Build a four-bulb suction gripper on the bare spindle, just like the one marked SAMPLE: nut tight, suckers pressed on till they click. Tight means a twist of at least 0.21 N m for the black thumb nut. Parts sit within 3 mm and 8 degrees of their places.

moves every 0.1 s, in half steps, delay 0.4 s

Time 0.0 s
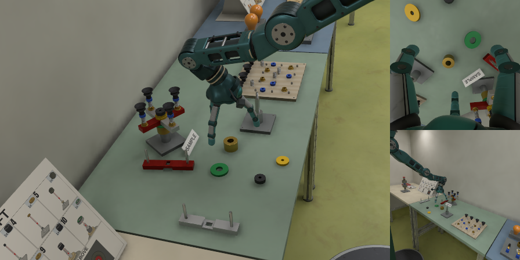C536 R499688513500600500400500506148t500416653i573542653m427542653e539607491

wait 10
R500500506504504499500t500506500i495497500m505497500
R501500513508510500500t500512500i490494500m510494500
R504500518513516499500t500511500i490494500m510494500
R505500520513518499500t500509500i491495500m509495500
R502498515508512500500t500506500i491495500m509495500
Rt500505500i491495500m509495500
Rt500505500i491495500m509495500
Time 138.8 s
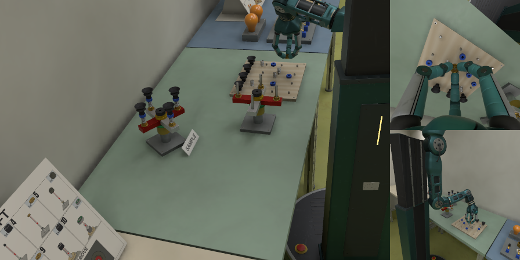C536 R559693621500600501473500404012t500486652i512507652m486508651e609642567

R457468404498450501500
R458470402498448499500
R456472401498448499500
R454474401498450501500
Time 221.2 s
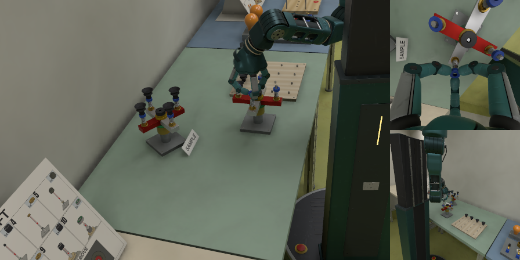C536 R520681537500600500592500460016t500483636i514508636m487508636e593640557

Ri497496498m503496498
Rt500503498i497496498m503496498
R500506500i497496498m503496498
R500514500i497496497m503496497
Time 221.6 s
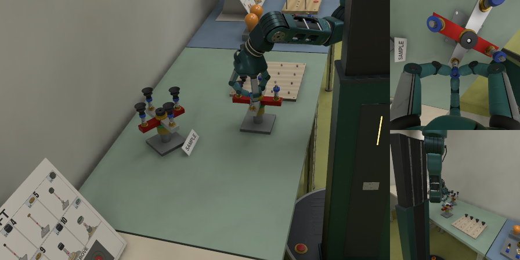C536 R520682537500600500592500460016t500483636i514508635m487508636e594640558

R500516500i496496497m503496497
R500512500i496496498m503496498
R500506500i497496498m503496498
Ri497496498m503496498
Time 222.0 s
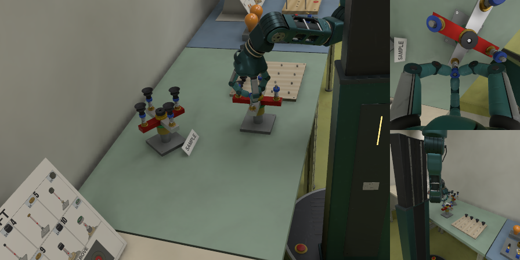C536 R520683537500600500592500460016t500484636i514508636m486508636e594640558

R500500500i496496497m503496497
Ri496496497m503496497
Rt500502499i497497498m502497498
R500500500500502500500t500501500i499499500m501499500
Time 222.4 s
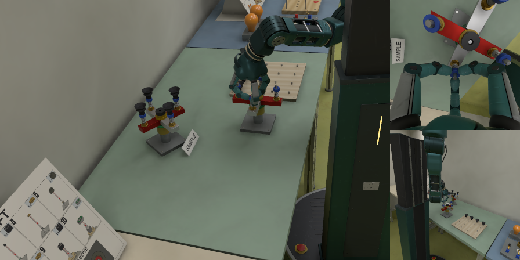C536 R520685537500600500592500460016t500484636i514508636m487508636e594640558

R500500500500504500500t500499500i501500500m499500500
R500500500500506500500t500499500i501501500m499501500
R500496500500506500500t500498500i502501500m498501500
R500482500t500497500i502501500m498501500
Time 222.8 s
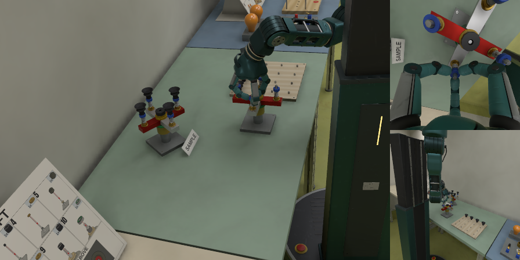C536 R520685537500600500592500460016t500483636i514508636m486508636e594640558

R499464504t500494500i505503500m495503500
R499448518500504500500t500489500i509505500m490506500
R496444540500512500500t500489500i510506500m489506500
R491466572500520500500
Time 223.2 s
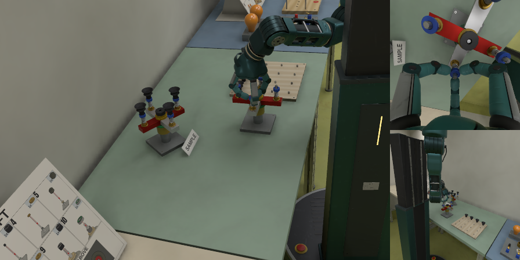C536 R520684537500600500590500456020t500481636i516509636m485509636e594640558

R488494598500528500500
R487514610501530498500
R487524610502530501500
R488532608502530501500
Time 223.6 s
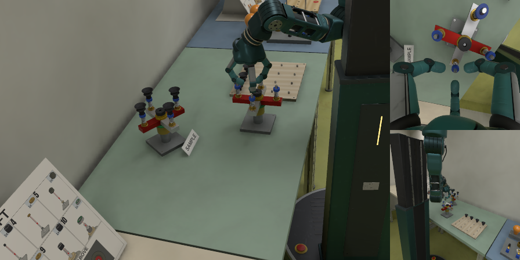C536 R519674543500600500587500451042t500470636i525515636m475515636e592640558

R489538605502530501500
R487544602502530501500
R488548600502530501500
R488554598502528501500
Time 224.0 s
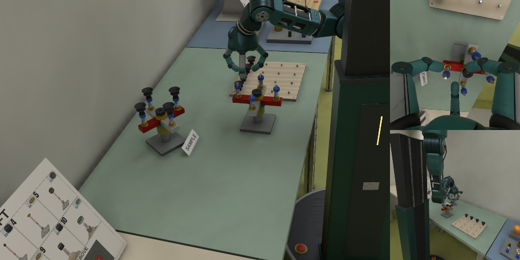C536 R517677566500600499575500433047t500468636i528516636m472516636e592640563

R487560594502526501500
R490566576502522501500
R493566558501516502500
R496556532501508502500
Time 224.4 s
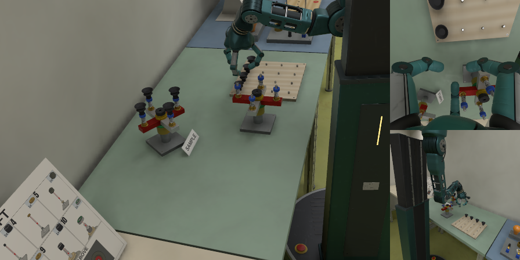C536 R515687588500600499558499419047t500468636i528516636m472516636e590640567

R497542512502504501500
R499524502
hold
hold
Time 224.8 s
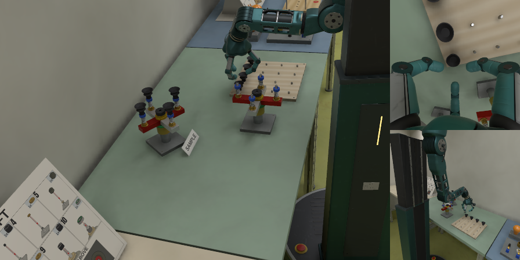C536 R514701603500600499546499411047t500468636i528516636m472516636e586639572

hold
R499512498t500502500i498499500m502499500
R499526498t500504500i496498500m504498500
R499534498i496498500
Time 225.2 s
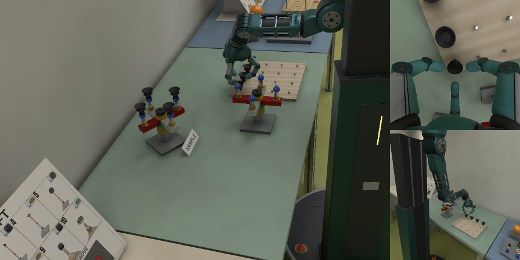C536 R513705604500600500545500411047t500468636i528516636m472516636e584638572

R500534500t500505500i496498500m504498500
R500526500t500504500i496498500m504498500
R500516500t500504500i496498500m504498500
Ri496498500m504498500
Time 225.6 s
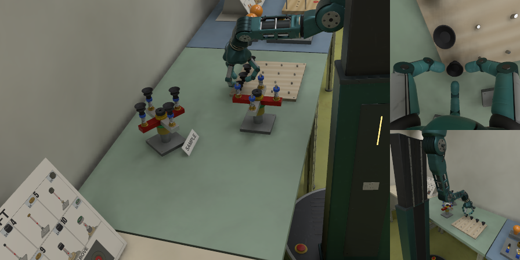C536 R513708603500600500545500411042t500471636i525515636m475515636e584638572

Rt500503500i496498500m504498500
Rt500503500i496498500m504498500
Rt500503500i496498500m504498500
Rt500504500i496498500m504498500
